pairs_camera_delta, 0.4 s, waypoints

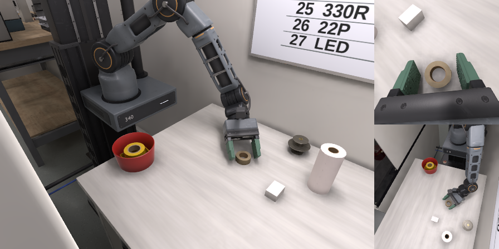R 169 88 676, 8 93 -35, -100 7 -4, 64. Camera 483, -3 -83 -56

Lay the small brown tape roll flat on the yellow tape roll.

position x=+0 y=+0 z=+0 grip=-25
